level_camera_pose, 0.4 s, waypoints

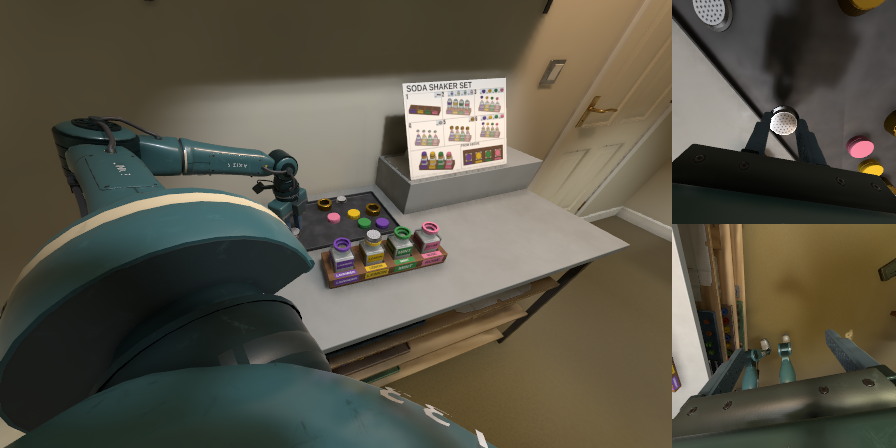R 522 229 26, 0 100 0, 59 0 -81, 110. L -128 446 505, 1 100 0, 49 -1 87, 34. Base. Head 54 40. Camera 509, 0 64 77, 100 0 0
R631557257500600500559500419110 L468611376501600500549499587034 B500500500 E500500

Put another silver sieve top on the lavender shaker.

L481596366501600499542500591024 E499500
